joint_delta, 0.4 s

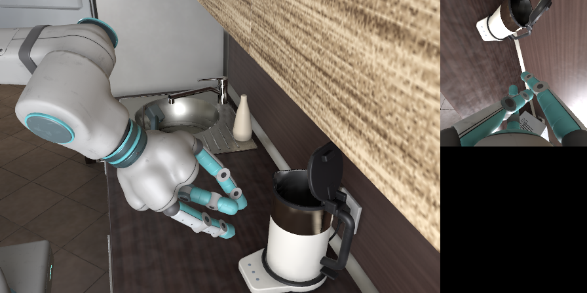R joints 30 -21 14 92 26 63 9, 496 -212 1273, 66 8 -75, 57 -71 42, 40, tips 0 36 158, 21 18 189, -24 13 190. Camera 370 -689 1685, 22 83 -52, 97 -25 1

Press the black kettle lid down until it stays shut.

R436570532451528430183500t500500500i499499500m501500500
